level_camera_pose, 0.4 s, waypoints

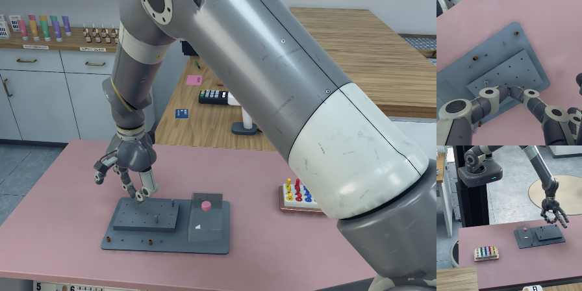R -198 581 673, -6 100 4, -79 -8 60, 1, tips 0 -14 175, 30 105 171, 0 10 178, -30 107 171. Base. Camera 697, 1 55 84, 100 -1 0
R451645418494600504421492560001t500500500i500500500m500500500r500500500 B500500500

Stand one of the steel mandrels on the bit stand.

R476644423496600505433494574000t500506497i500490505m500489495r500495502
